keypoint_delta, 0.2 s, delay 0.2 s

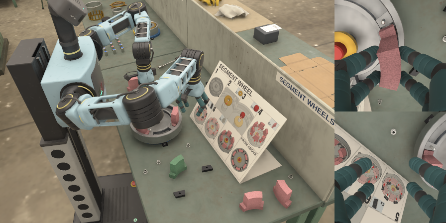R 49 728 853, 0 100 0, -91 0 41, 44, tips 18 -30 131, 19 30 131, -19 30 131, -19 -30 131. L -142 780 1033, 0 100 0, -33 0 94, 18, tips 19 16 131, 19 -18 131, -19 -18 131, -19 16 131. Base. Camera 919, -5 65 76, 100 7 0

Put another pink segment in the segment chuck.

R500500500504500499496500502t500500499m500500500r500500500 L500512503504500484494500511t499477489i501537477m501536478r501466479 B500500500
